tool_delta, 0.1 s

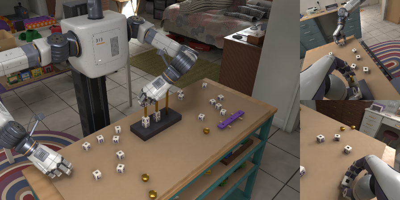R -325 731 701, 23 91 34, 83 0 -55, 22, tips 15 28 125, 23 66 125, 6 65 126, -10 40 66, -21 39 60. L -24 591 927, -28 91 31, 76 0 65, 18, tips 15 -30 124, 24 -64 125, 7 -63 126, -10 -43 56, -22 -42 51. Base. Camera 1564, -1 53 85, 100 1 0

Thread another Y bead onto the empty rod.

R500500500500500500496t500499500i500495500m500500499r500500500l500500500 L483500538500500500485t503478492i499510497m499512495r501501501l500500500 B500500500
